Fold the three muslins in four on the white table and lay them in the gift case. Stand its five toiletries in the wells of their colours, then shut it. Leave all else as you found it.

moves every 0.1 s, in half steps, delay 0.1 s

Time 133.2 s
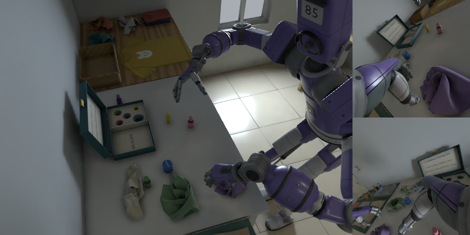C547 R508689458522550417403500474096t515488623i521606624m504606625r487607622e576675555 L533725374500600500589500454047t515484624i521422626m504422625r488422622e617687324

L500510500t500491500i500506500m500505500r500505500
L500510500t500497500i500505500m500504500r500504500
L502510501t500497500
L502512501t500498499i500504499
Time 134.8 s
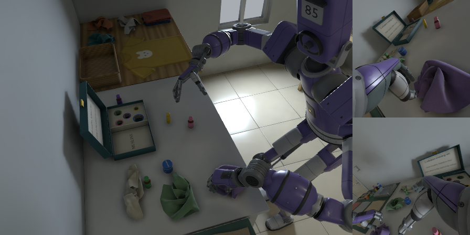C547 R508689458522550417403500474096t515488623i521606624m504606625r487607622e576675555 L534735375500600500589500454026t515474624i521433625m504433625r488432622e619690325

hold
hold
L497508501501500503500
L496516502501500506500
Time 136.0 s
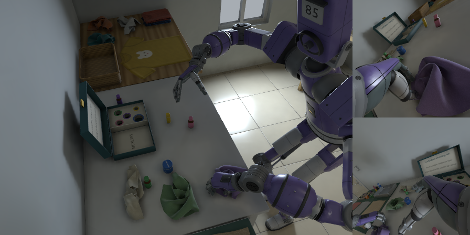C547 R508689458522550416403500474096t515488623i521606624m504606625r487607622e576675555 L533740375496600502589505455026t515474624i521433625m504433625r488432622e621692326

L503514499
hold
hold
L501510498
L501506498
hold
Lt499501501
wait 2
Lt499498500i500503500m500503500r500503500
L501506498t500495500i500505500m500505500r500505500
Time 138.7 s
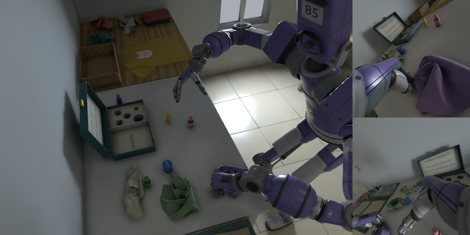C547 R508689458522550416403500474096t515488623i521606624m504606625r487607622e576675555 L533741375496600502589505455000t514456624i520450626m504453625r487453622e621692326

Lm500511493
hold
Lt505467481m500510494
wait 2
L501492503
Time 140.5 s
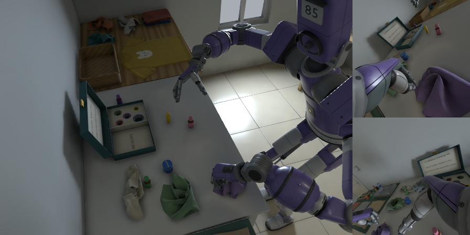C547 R508689458522550416403500474096t515488623i521606624m504606625r487607622e576675555 L534729377496600502589504455000t515457624i522448626m504451625r488450622e619689325

Lt500498499i500499500
Lt501497499m500501500
Li500499500m500501500
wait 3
Lt501497499i501498501
hold
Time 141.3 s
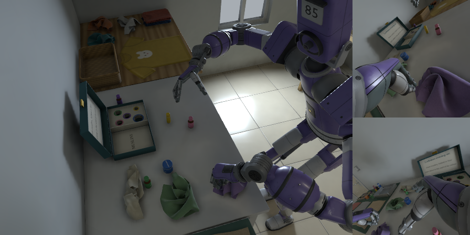C547 R508689458522550417403500474096t515488623i521606624m504606625r487607622e576675555 L534729377496600502589504455000t513459624i521451625m503450626r487449622e619689325

hold
Lt501497499m501501499
Li499501499
Lt501497499
Lt501496499
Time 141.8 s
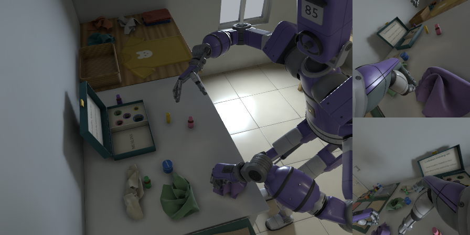C547 R508689458522550417403500474096t515488623i521606624m504606625r487607622e576675555 L534729377496600502589504455000t513458624i522450625m504450625r487449622e619689325

hold
Lt501496499
hold
Li501499500
Lt501497499
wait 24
Li500498501
hold
hold
Lt500497499
hold
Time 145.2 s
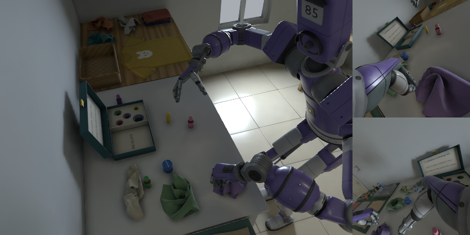C547 R508689458522550417403500474096t515488623i521606624m504606625r487607622e576675555 L534729377496600502589504455000t513458624i522449626m504450625r487449622e619689325

Li500501499
hold
hold
Li500499500
hold
hold
hold
hold
hold
hold
hold
Li501498500
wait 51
L502502497t501499499i501496501m499500500r500499500
L503504495498498499500t500507500i502489502m499492501r500491500
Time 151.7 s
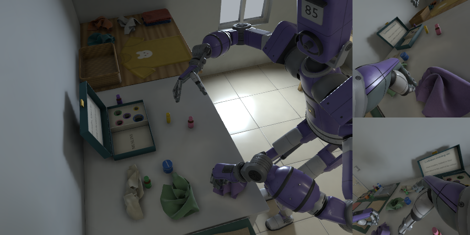C547 R508689458522550417403500474096t515488623i521606624m504606625r487607622e576675555 L534729377496600502589504455000t513459624i522451625m504450625r487449622e619689325

L503506495t500518500i501480502m500486501r500483501
L502506497t500521500i500476501m501484500r500481500
L502506497500498500500t501514500m501487499r500488499
L505506496i499492498m500491499r500494499
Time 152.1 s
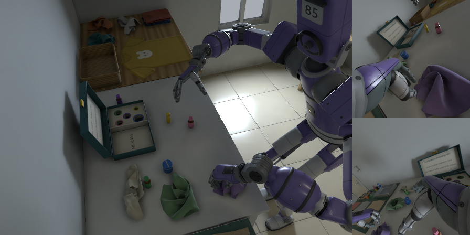C547 R508689458522550416403500474096t515488623i521606624m504606625r487607622e576675555 L535730376497600501589504455024t513474624i523434627m504437626r487433623e620689324

L505506496499498497500i499498499m500495500
L503506495i499500499
L500506496
L503506495500498500500
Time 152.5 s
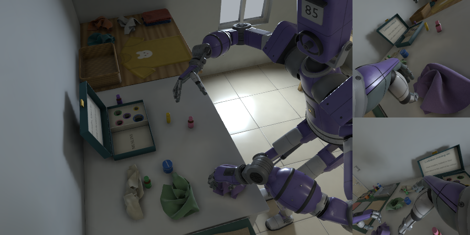C547 R508689458522550416403500474096t515488623i521606624m504606625r487607622e576675555 L535731376498600501590503457038t514480624i522426626m504428625r487427622e621689324

L503504495t501499501i499501500
L502504497498498499500
L501504498
hold
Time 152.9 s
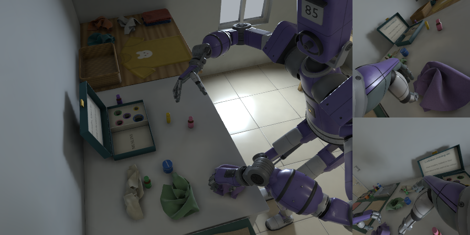C547 R508689458522550417403500474096t515488623i521606624m504606625r487607622e576675555 L536732375498600501591502458037t514480624i521427625m504428625r487427622e622689324

hold
L500516500
L500532500
L502534501
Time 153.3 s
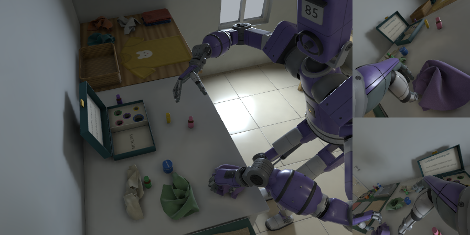C547 R508689458522550417403500474096t515488623i521606624m504606625r487607622e576675555 L536735374498600501591502458037t515479625i521428625m504428625r487427622e622690324

L500526500
L501518498
L500514500
L500510500
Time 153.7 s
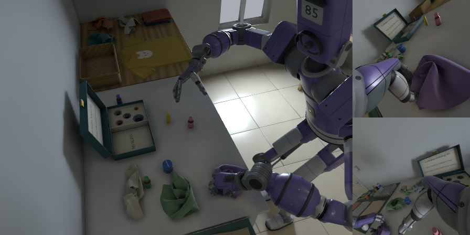C547 R508689458522550417403500474096t515488623i521606624m504606625r487607622e576675555 L536740374498600501591502458037t515479625i521428625m504428625r487427622e623692325

hold
L500504500
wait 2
Lt500494500i500505500m500505500r500505500
hold
Li500505500m500505500r500505500
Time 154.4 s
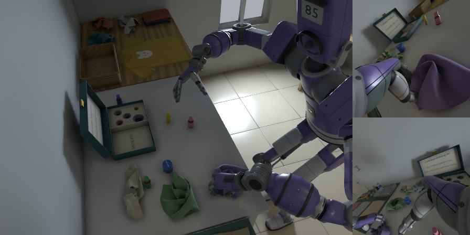C547 R508689458522550416403500474096t515488623i521606624m504606625r487607622e576675555 L536740374499600500591501458035t515479625i521429625m504429625r487428622e623692325

Lt500493500i500505500m500505500r500505500
Li500505500m500505500r500505500
Lt500492499i500505500m500505500r500505500
Lt500492499i500505500m500505500r500505500
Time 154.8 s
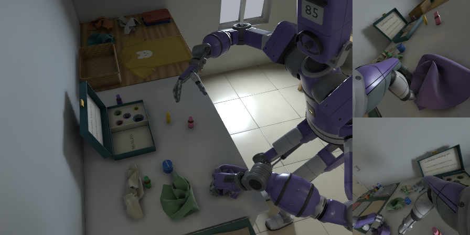C547 R508689458522550416403500474096t515488623i521606624m504606625r487607622e576675555 L536740374499600500591501458024t515475625i521436625m504436625r487435622e623692325

Lt501492499i500506500m500505500r500505500
Li500506500m500506500r500505500
Lt500494500i500506500m500506500r500505500
Lt500495500i500506500m500506500r500505500
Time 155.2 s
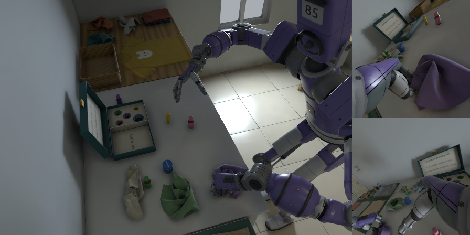C547 R508689458522550416403500474096t515488623i521606624m504606625r487607622e576675555 L536741374498600500591502458010t515468624i521443626m504442626r487442622e623692325

Lt500495500i500507500m500506500r500505500
Lt500493499i500507498m500506499r500505500
Lt500493499i500507498m500506499r500505500
Lt500495499i500502499m500502499r500505500
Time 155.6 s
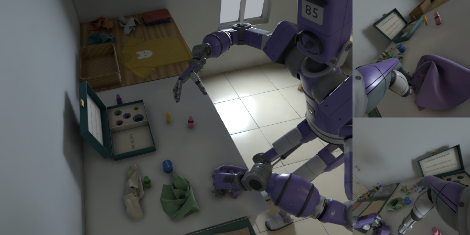C547 R508689458522550416403500474096t515488623i521606624m504606625r487607622e576675555 L536740374498600501591502458000t515464625i521450626m504449626r487448622e623692325

Lt501492498i500504499m500502499
Lt501487496i499507497m500504498
hold
hold
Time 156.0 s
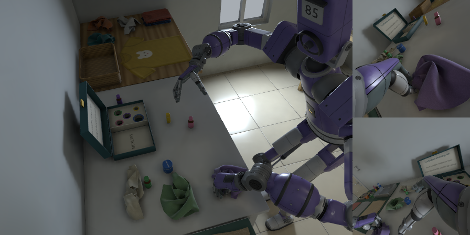C547 R508689458522550416403500474096t515488623i521606624m504606625r487607622e576675555 L536740374498600501591502458000t515464625i521450625m504450626r487453622e623692325

hold
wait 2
Lt502480492i499513495m501505497
L500502500t504468485i498519491m501509495
L500500500t505463481i496523489m501510494
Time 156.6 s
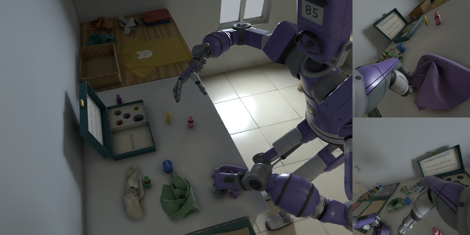C547 R508689458522550416403500474096t515488623i521606624m504606625r487607622e576675555 L536741374498600501591502458000t515462624i523451625m504452625r487453622e623692325

L500496500m502509495
L502490501t506464481
L501484503i496523488e496488495
L500478507m502507496
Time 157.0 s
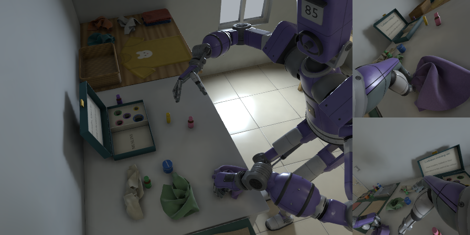C547 R508689458522550416403500474096t515488623i521606624m504606625r487607622e576675555 L536739375498600501591502458000t514460624i522451625m503455623r487453622e623692325

L502470508
L502462511
L503456514m501508496
L504448517
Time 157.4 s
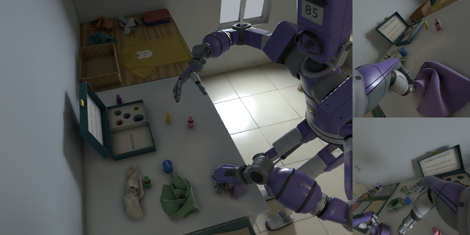C547 R508689458522550417403500474096t515488623i521606624m504606625r487607622e576675555 L537732377498600500591502458000t515460624i522450625m505455624r487453622e621689324

L504450517
L502470511t505464481m502506496
L501490503
hold
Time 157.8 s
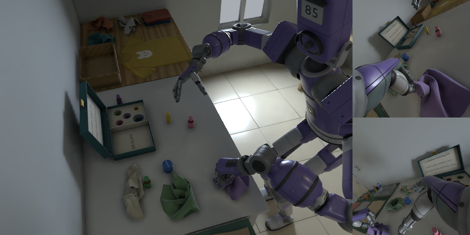C547 R508689458522550416403500474096t515488623i521606624m504606625r487607622e576675555 L537724380498600500591502458000t514459624i522450626m503456623r487453622e619687324

Lm502507496
hold
L499494502
L498472506502498501500
L497450512502498504500
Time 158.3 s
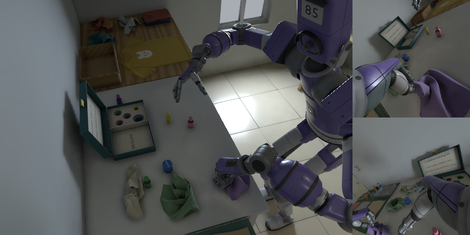C547 R508689458522550417403500474096t515488623i521606624m504606625r487607622e576675555 L537722380498600501591502458000t515459624i522450626m504456624r487453622e618687324

L499440513502498504500
L499436513501498506500
L496438514503496507500t505464480
L496438514504496505500
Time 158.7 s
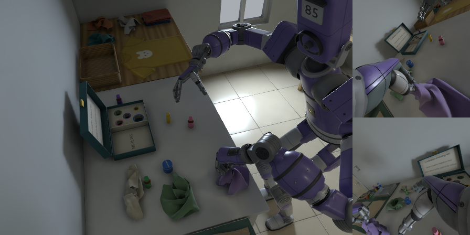C547 R508689458522550417403500474096t515488623i521606624m504606625r487607622e576675555 L536709383494600502591506460000t515459624i522450626m504457623r487453622e615685324

L497438512503496507500
L497440512503496507500
L495438511503496507500
L493440510503494509500
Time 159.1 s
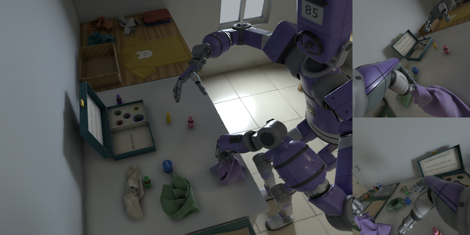C547 R508689458522550417403500474096t515488623i521606624m504606625r487607622e576675555 L535695385489599504592512463000t515460624i522450626m504458623r487453622e610681324

L492440509503494509500e478478500
L490440508503494509500
L487438509503494509500
L485440509503494509500
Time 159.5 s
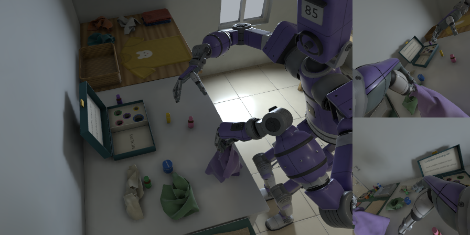C547 R508689458522550416403500474096t515488623i521606624m504606625r487607622e576675555 L533682387482598506593519468000t515460624i522450626m504458623r487453622e605677325

L483438508502494511500
L482438505502494511500
L482440505503494509500
L480440506503494509500
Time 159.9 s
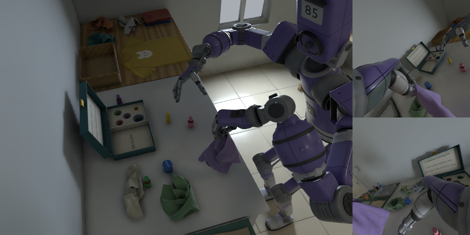C547 R508689458522550417403500474096t515488623i521606624m504606625r487607622e576675555 L529668389474596507592527472000t515460624i522450626m504458622r487453622e598673327

L478442505503494509500
L477440506502494511500
L478440505502494511500
L479446503502496508500
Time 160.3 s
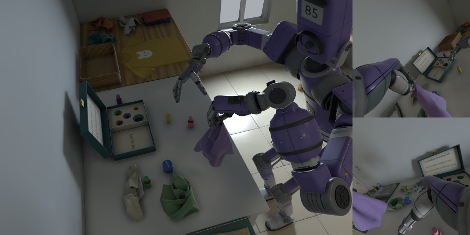C547 R508689458522550417403500474096t515488623i521606624m504606625r487607622e576675555 L524655390467594508591534477000t515460624i522450626m504458622r487453622e591667330

L486466503501498506500
L494488501
hold
hold
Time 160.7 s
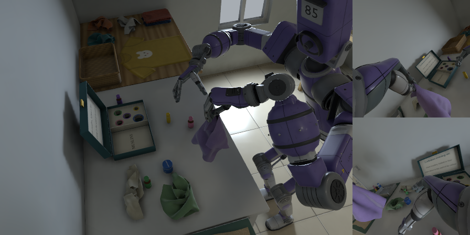C547 R508689458522550417403500474096t515488623i521606624m504606625r487607622e576675555 L521648391464593508590537479000t515460624i522450626m504458622r487453622e587663332

hold
hold
hold
hold
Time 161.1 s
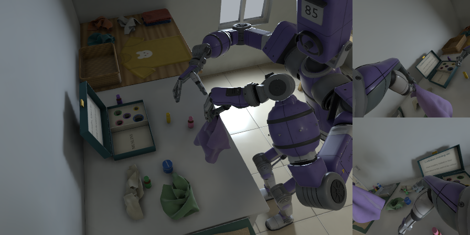C547 R508689458522550416403500474096t515488623i521606624m504606625r487607622e576675555 L521648391463593508590538479000t515460624i522450626m504458622r487453622e587663332

hold
hold
hold
hold
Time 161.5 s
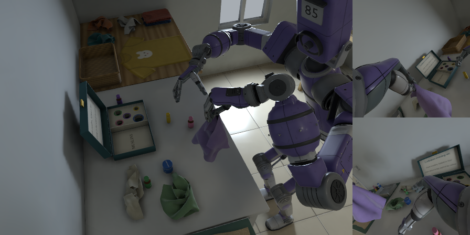C547 R508689458522550417403500474096t515488623i521606624m504606625r487607622e576675555 L521648391463593508590538479000t515460624i522450626m504458622r487453622e587663332

hold
hold
hold
hold
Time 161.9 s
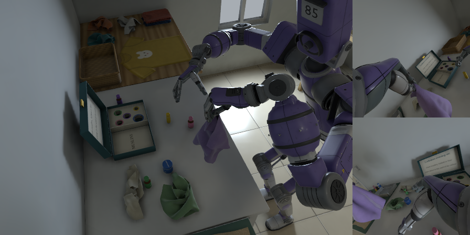C547 R508689458522550417403500474096t515488623i521606624m504606625r487607622e576675555 L521648391463593508590538479000t515460624i522450626m504458622r487453622e587663332

hold
R500500496494500498500t500501500i500499500m500499500r500499500 L500492500502510501500
R498498492489500498500t500506501i500494501m500493500r500493500 L498482499502522501500
R497498491488500497500t500511501i500489501m500488500r500488500 L497478498502526501500
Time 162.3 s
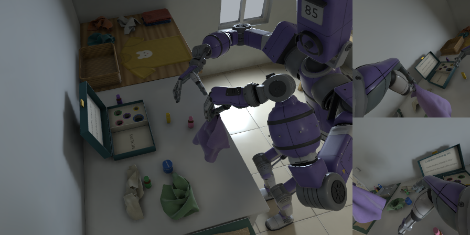C547 R508689457523548415403500474096t515489623i521604625m504606625r487606622e576676555 L521647391464592511589538474000t515460624i522450626m504458622r487453622e588663332

R498498489488500497500t500515501i500486501m500488500r500488500 L497480501502526501500
R499498490488500497500t500513500i500488500m500488500r500488500 L497480501502526501500
R499498490488500497500t500511500i500489500m500488500r500488500 L496480500502528501500
R498498489488500497500t500509500i500496500m500497500r500493500 L496480500500526500500
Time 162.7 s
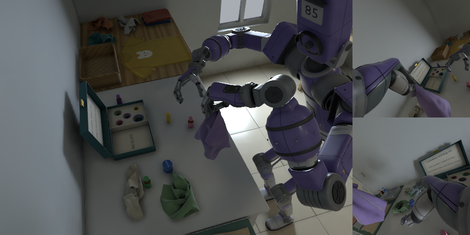C547 R508688455524539411403500474068t515506624i521588626m504589625r488589622e576679553 L521643391466592519582539457000t515459624i522450626m504458622r487453622e588663332

R498498489488500497500t500502500m500499500r500499500 L497480501500526500500
R498498492488500497500t500503500i500498500m500498500r500499500 L497478501501526503500
R498498492488500497500t501515498i500491499m500494499 L496478500501526503500
R498498489488500497500t499500500i500499500m500498500 L496480500502526501500
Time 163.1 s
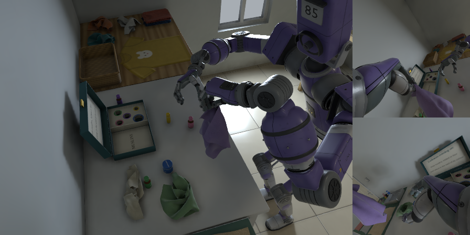C547 R508687452525530408403500474057t515512624i521583626m504585625r488585622e575684552 L520638391470592525571540442000t515459624i522450626m504458622r487453622e585662334

R498498489488500497500t500495500i500502500m500499500 L497482501502526501500
R498498489488500497500 L497480501502526501500
R499498490488500497500t500497500 L496480502500526500500
R499498490488500497500 L494480501500526500500
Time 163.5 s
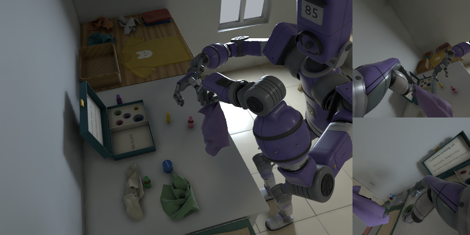C547 R507686450525521406403500474057t515511624i521583625m504583625r488584622e575689549 L520634392475591532558541429000t515459624i522450626m504458623r487453622e581660337

R498498489489500495500 L496480500502526501500
R498498489489500495500 L496480500502526501500
R499498490488500497500 L496480500499526502500
R499498490488500497500 L497480501499526502500
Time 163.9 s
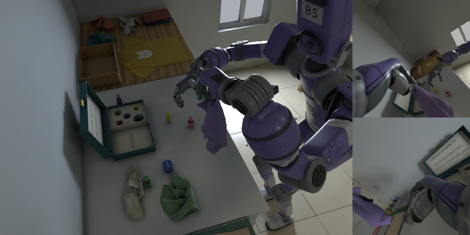C547 R507685447526511404403500474057t515511624i521583625m504583625r488584622e575694546 L519629392482591537542542419000t515459624i522450626m504458623r487453622e576656342

R498498489488500497500 L496480502502526501500
R499498487488500497500 L496480502502526501500
R499498490489500498500 L496482502500522500500
R499498494494500498500 L497488501500514500500
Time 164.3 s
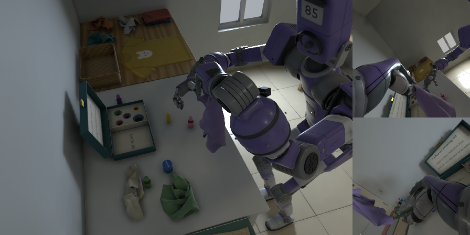C547 R507685445526502404404500474057t515511624i521583625m504583625r488584622e575700542 L518625392489591541524542413000t514458624i522450625m504458623r487453622e572649348

hold
hold
hold
hold
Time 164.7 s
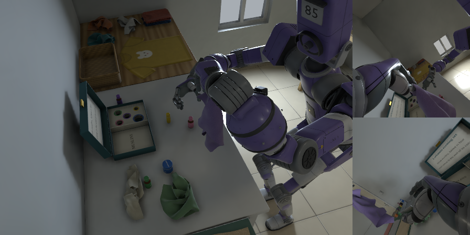C547 R506684444526500404404500474057t515511624i521583625m504583625r488584622e575701541 L518624392490591541520542412000t514458624i522450625m504458623r487453622e571646350

hold
hold
hold
hold
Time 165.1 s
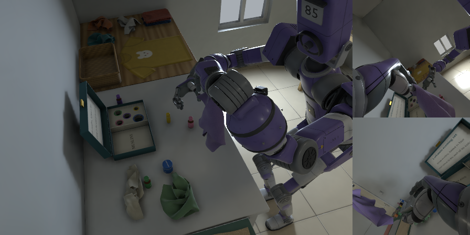C547 R506684444526500404404500474057t515511624i521583625m504583625r488584622e575701541 L518624392490591541520542412000t514458624i522450625m504458623r487453622e571646350

hold
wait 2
R504510472492494497500t500505500i500495500m500495500r500495500
R508522443487490494500
R510524433485488493500t500502500i500499500m500500501r500496500
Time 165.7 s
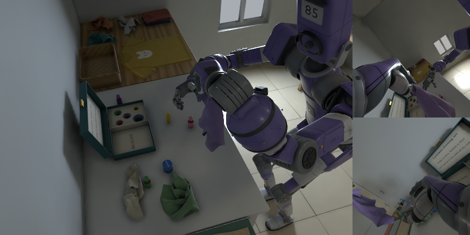C547 R507685442528498404404500472055t515512624i521582625m504582625r488583622e575703539 L518624392490591541521542412000t514458624i522450625m504458623r487453622e571646350

R509524434485486493500t500508500i500496500m500498500
R510522437484486495500t500501500i500499500m500499500r500499500
R509524434483486494500t500505499i500496499m500497499e491538432
R508524436485488493500t500498500i500501500m500499500e492530435
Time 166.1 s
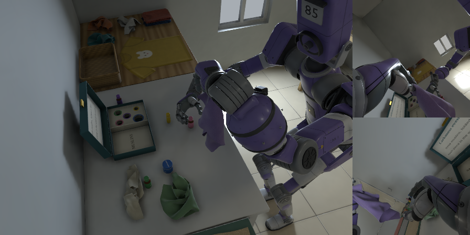C547 R509690428537485408408501462045t515518624i521577625m504578625r488579622e572714524 L518624392490591541521542412000t514458624i522450625m504458623r487453622e571646350

R510524433485488493500i500501500
R511524435485488493500
R511524435485486493500
R509524434485486493500t500499500
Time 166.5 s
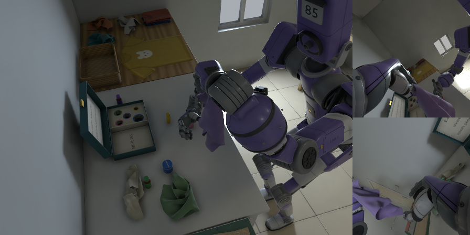C547 R512695414545472415412501453046t515517624i521578625m504577625r488578622e571721509 L518624392490591541521542412000t514458624i522450625m504458623r487453622e571646350

R507522441487490494500
R507512464493494496500
R502504489498498499500
R500500500
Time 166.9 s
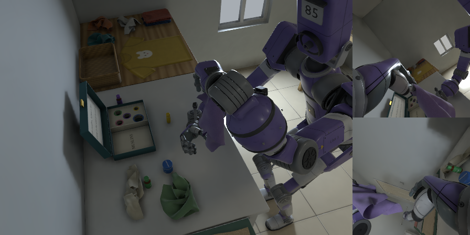C547 R514698402551463422416500446047t515516624i521578625m504577625r488578622e571724494 L518624392490591541521542412000t514458624i522450625m504458623r487453622e571646350

hold
hold
hold
hold
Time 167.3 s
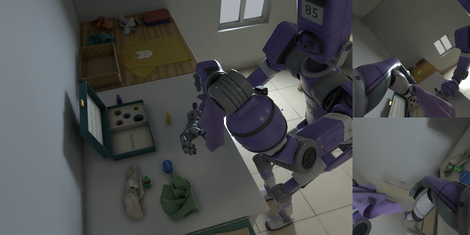C547 R514698402551463422416500445047t515516624i521578625m504577625r488578622e571724494 L518624392490591541521542412000t514458624i522450625m504458623r487453622e571646350

hold
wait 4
R508494488t500504500i500497500m500496500r500496500
R518486476t500505500i500495500m500495500r500495500
R521484471t500505500m500495500r500495500
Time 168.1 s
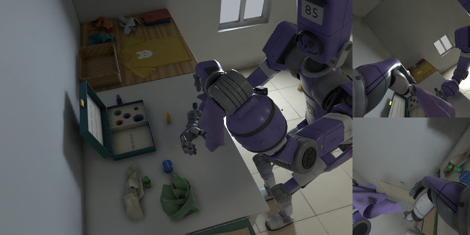C547 R514698401551463422416500445045t515517624i521577625m504576625r488577622e571724494 L518624392490591541521542412000t514458624i522450625m504458623r487453622e571646350

R521484471t500504500i500496500m500496500r500495500
R521484471t500502500i500499500m500499500e498500496
R521484471t501512498i500493499m500496499
R520484473t500501500i500499500m500499500
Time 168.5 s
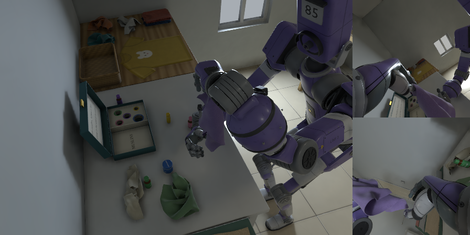C547 R519694394551463422416500445034t515522624i521572625m504571625r488571622e571724492 L518624392490591541521542412000t514458624i522450625m504458623r487453622e571646350

R519484474t500509498i500495499m500496499
R512490482t499496501i500502501m500501501
R503496495
Rm500502500
